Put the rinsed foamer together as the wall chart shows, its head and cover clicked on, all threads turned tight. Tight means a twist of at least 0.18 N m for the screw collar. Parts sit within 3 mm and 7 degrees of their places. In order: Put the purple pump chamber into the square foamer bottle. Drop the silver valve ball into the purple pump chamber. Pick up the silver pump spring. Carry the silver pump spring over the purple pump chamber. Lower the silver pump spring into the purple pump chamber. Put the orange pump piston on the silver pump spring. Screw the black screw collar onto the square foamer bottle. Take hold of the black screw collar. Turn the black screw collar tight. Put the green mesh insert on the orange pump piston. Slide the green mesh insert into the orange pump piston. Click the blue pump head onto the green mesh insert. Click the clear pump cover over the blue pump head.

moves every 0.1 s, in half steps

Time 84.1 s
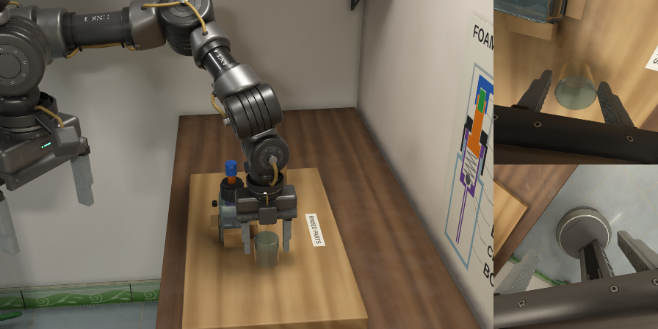C528 R435602401500600500448500415110e406504351 L503672480500600500600500506064e470570521

hold
hold
hold
hold
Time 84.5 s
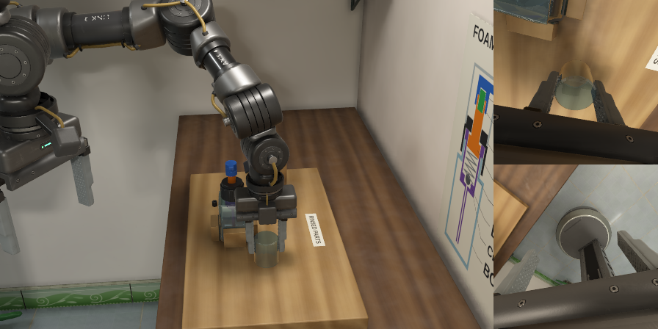C528 R435602401500600500448500415110e406504351 L503672480500600500600500506047e470570521

hold
hold
hold
hold
L500478500500498500500e498476499
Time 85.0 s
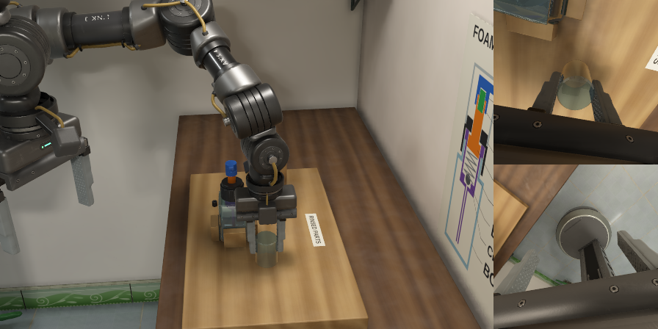C528 R435602401500600500448500415110e406504351 L503672480500600500600500506042e470570521

L501452502500494500500e495460506
L499422502500490500500
L493406506501486502500
L491394511500482500500
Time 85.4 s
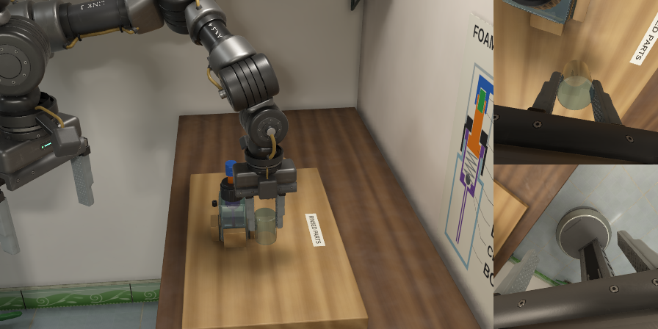C528 R435602401500600500448500415110e406504351 L503656481500600500599500514042e468560524

L488392516500482500500
L484394523501482502500
L478398531501482502500
L469406544500482500500
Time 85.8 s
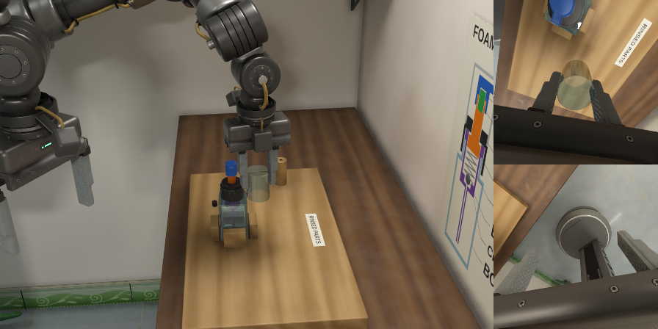C528 R435602401500600500448500415110e406504351 L500637485500600500597500525042e464546531

L460420555500482500500
L451444568501482502500
L449470573501482502500
L455496561501488502500
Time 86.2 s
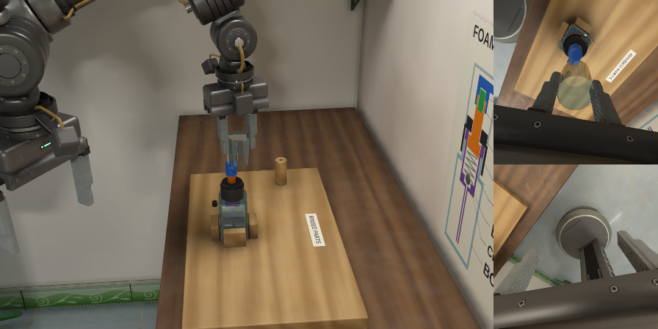C528 R435602401500600500448500415110e406504351 L490625499500600500592500538042e457539546

L471512542500492500500
L485514521
Le497496503
hold
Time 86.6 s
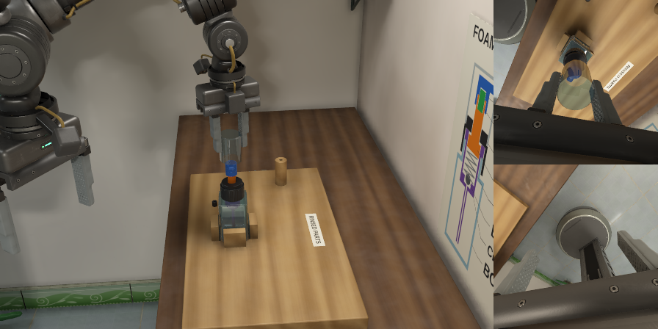C528 R435602401500600500448500415110e406504351 L487627503500600500592500540042e455539553

L499498498
hold
hold
hold
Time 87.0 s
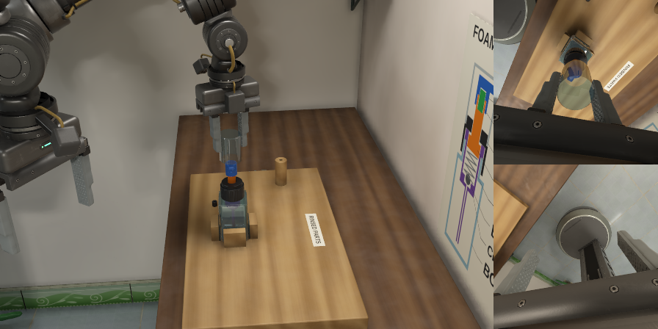C528 R435602401500600500448500415110e406504351 L487627503500600500592500540042e455539552

hold
L500504500
L500512500
L500526500
L500538500
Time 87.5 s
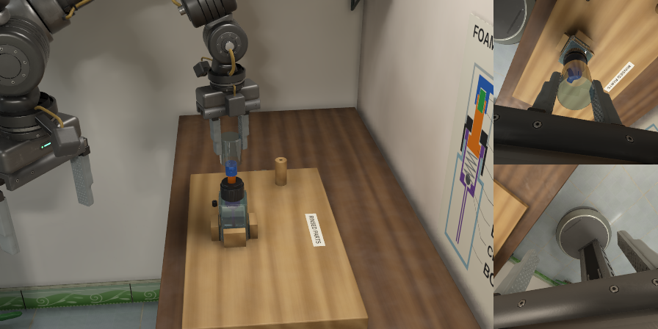C528 R435602401500600500448500415110e406504351 L487629503500600500592500540042e456540552

L500544500
L500544500
L498534501
L498522501500500500504
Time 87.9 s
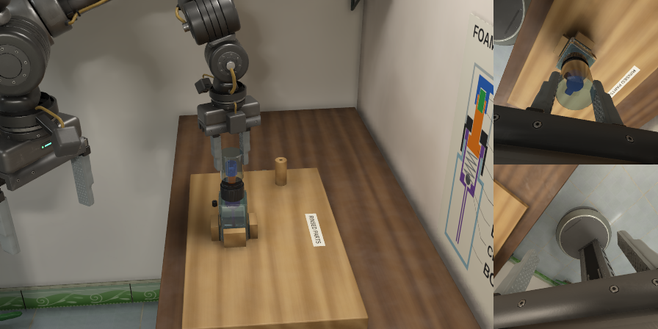C528 R435602401500600500448500415110e406504351 L487637503500600500592500540044e458545552

L500512500500502500500
L500508500500508500500
L499504498500518500500
L500504500500526500490
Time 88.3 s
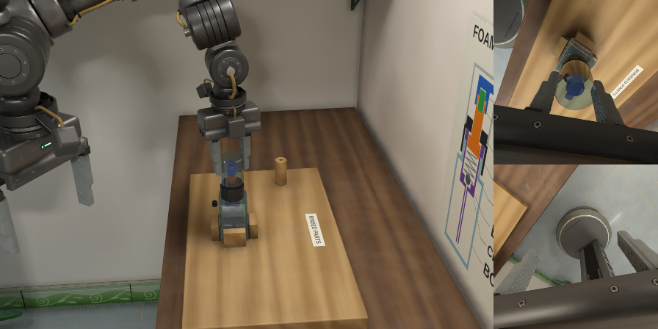C528 R435602401500600500448500415110e406504351 L487640503500600500594500535046e459547552

L500502500500530500500
L500502500500530500500
L500502500500530500500
L500502500500528500500
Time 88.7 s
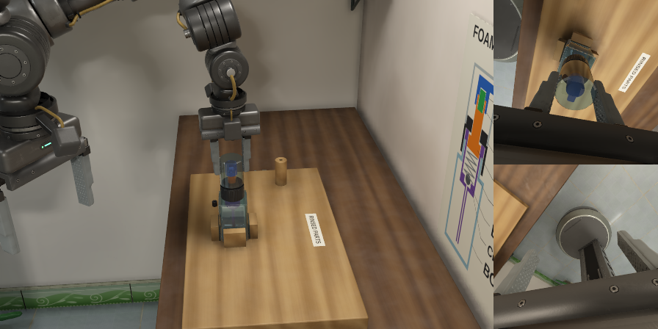C528 R435602401500600500448500415110e406504351 L487640503500600500599500515047e459546552

L500500500500518500500
hold
hold
L500508500
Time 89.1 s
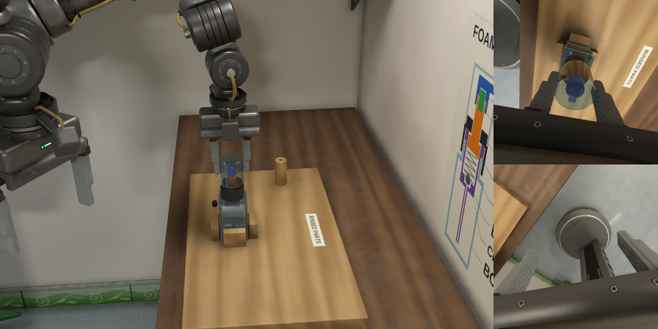C528 R435602401500600500448500415110e406504351 L487640503500600500600500507047e459546552

L500514500
L500520500
L500522500
L500524500
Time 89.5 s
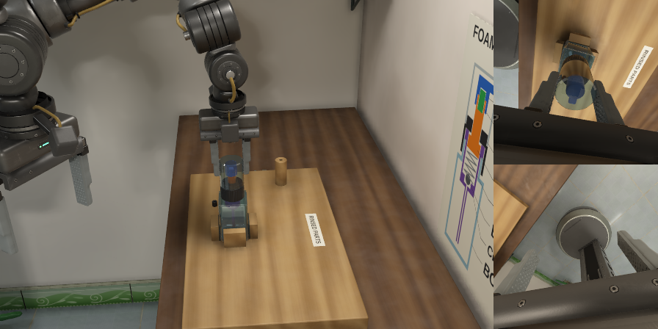C528 R434602401500600500448500415110e406504351 L487641503501600500600499507047e459547551

hold
hold
L500512500
L500504500500500500515
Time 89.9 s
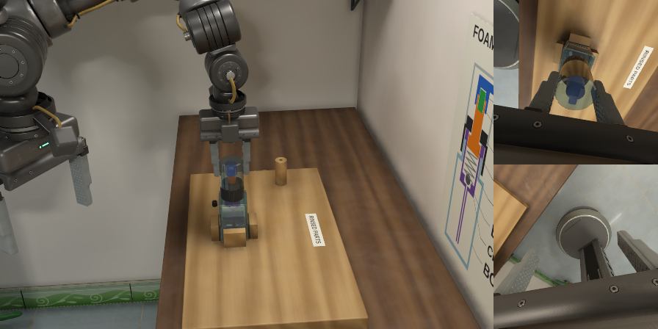C528 R434602401500600500448500415110e406504351 L487641503500600500600500507047e459547551

L500502500
hold
hold
hold
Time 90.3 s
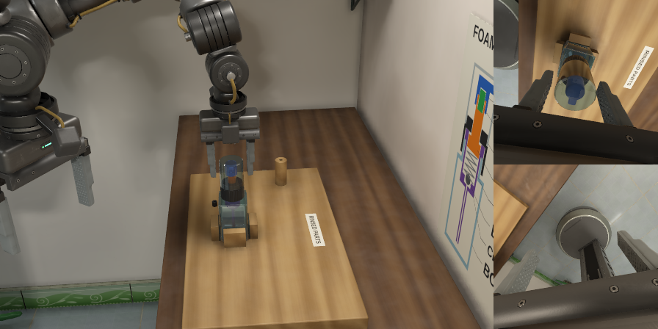C528 R435602401500600500448500415110e406504351 L487642503500600500600500507062e459547551

L498498501
L500496500
L500480500
L500462500
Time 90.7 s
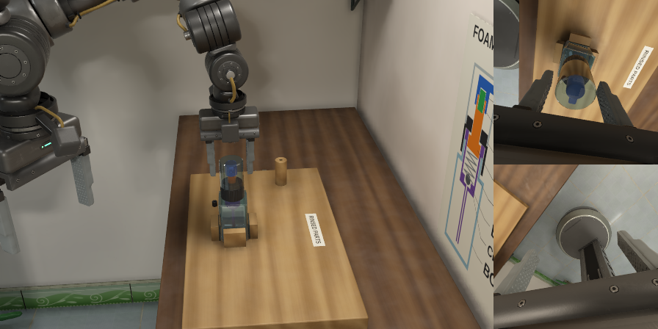C528 R435602401500600500448500415110e406504351 L487640503500600500600500507062e459546552

L498440501e484460501
L496426501e477448500
L494416502
L491418505
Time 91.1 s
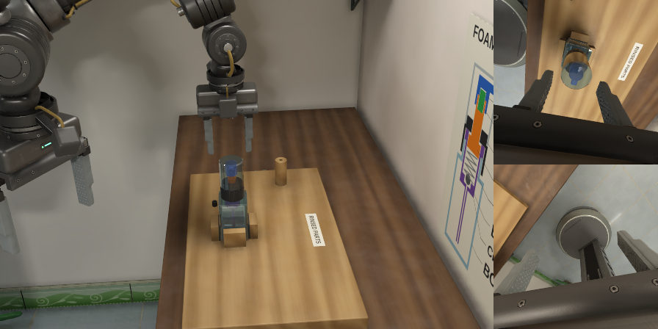C528 R435602401500600500448500415110e406504351 L487627503500600500600500507062e455537552

L492434507
L495454504
L498476501
hold
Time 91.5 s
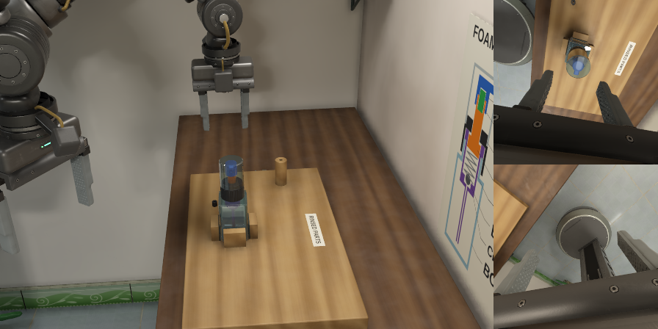C528 R435602401500600500448500415110e406504351 L485617504500600500600500507062e451532553

L500500500
hold
hold
hold
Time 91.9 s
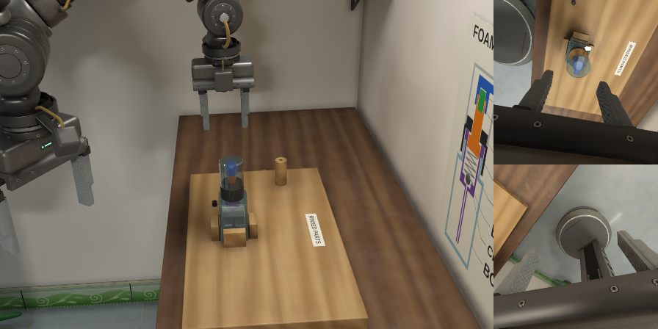C528 R435602401500600500448500415110e406504351 L485617504500600500600500507062e451532553

hold
hold
hold
hold
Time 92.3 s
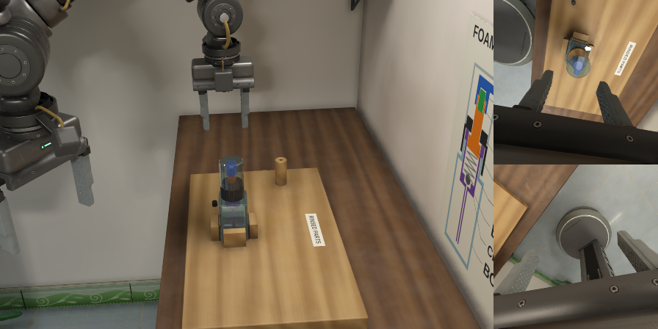C528 R435602401500600500448500415110e406504351 L485617504500600500600500507062e451532553

done
